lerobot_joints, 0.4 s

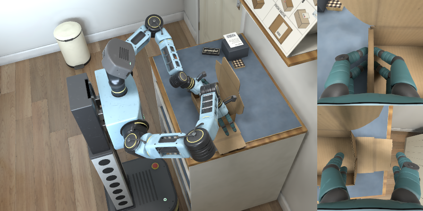R joints 123 37 -116 114 -87 76 -21, 478 -141 115, 30 -12 -95, 3 -99 13, 112, tips 19 -65 131, 19 65 131, -19 64 132, -19 -66 132. L joints 106 38 -121 128 -142 74 18, 497 114 45, 73 2 -68, 4 -100 0, 5, tips 18 11 130, 19 -10 129, -19 -10 129, -19 10 129. Torso joints 623. Base. Camera 70 -973 1422, 9 61 -78, 96 -26 -10
{"right_j1.pos": 123.0, "right_j2.pos": 36.9, "right_j3.pos": -116.3, "right_j4.pos": 113.6, "right_j5.pos": -87.1, "right_j6.pos": 76.2, "right_j7.pos": -20.6, "right_grip.pos": 100, "right_thumb_x.pos": 19.0, "right_thumb_y.pos": -64.7, "right_thumb_z.pos": 131.5, "right_index_x.pos": 18.6, "right_index_y.pos": 64.7, "right_index_z.pos": 131.5, "right_middle_x.pos": -18.6, "right_middle_y.pos": 64.3, "right_middle_z.pos": 131.5, "right_ring_x.pos": -18.6, "right_ring_y.pos": -65.9, "right_ring_z.pos": 131.6, "left_j1.pos": 106.3, "left_j2.pos": 37.5, "left_j3.pos": -121.1, "left_j4.pos": 128.4, "left_j5.pos": -142.2, "left_j6.pos": 73.5, "left_j7.pos": 18.5, "left_grip.pos": 4, "left_thumb_x.pos": 18.4, "left_thumb_y.pos": 11.0, "left_thumb_z.pos": 129.9, "left_index_x.pos": 18.6, "left_index_y.pos": -10.0, "left_index_z.pos": 129.4, "left_middle_x.pos": -18.6, "left_middle_y.pos": -10.1, "left_middle_z.pos": 129.2, "left_ring_x.pos": -18.6, "left_ring_y.pos": 10.4, "left_ring_z.pos": 129.4, "t1.pos": 623.4, "forward.pos": 0.0, "left.pos": 0.0, "turn_left.pos": 0.0}

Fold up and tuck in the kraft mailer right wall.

{"right_j1.pos": 124.5, "right_j2.pos": 50.0, "right_j3.pos": -120.4, "right_j4.pos": 106.4, "right_j5.pos": -80.3, "right_j6.pos": 82.5, "right_j7.pos": -42.0, "right_grip.pos": 100, "right_thumb_x.pos": 18.9, "right_thumb_y.pos": -66.4, "right_thumb_z.pos": 130.9, "right_index_x.pos": 18.6, "right_index_y.pos": 65.3, "right_index_z.pos": 131.5, "right_middle_x.pos": -18.6, "right_middle_y.pos": 65.4, "right_middle_z.pos": 131.3, "right_ring_x.pos": -18.6, "right_ring_y.pos": -66.1, "right_ring_z.pos": 131.7, "left_j1.pos": 105.0, "left_j2.pos": 36.5, "left_j3.pos": -122.6, "left_j4.pos": 128.7, "left_j5.pos": -147.3, "left_j6.pos": 75.6, "left_j7.pos": 21.5, "left_grip.pos": 0, "left_thumb_x.pos": 19.1, "left_thumb_y.pos": 3.7, "left_thumb_z.pos": 126.7, "left_index_x.pos": 18.6, "left_index_y.pos": 0.5, "left_index_z.pos": 124.6, "left_middle_x.pos": -18.6, "left_middle_y.pos": 0.0, "left_middle_z.pos": 125.2, "left_ring_x.pos": -18.6, "left_ring_y.pos": -1.2, "left_ring_z.pos": 124.6, "t1.pos": 621.7, "forward.pos": 0.0, "left.pos": 0.0, "turn_left.pos": 0.0}
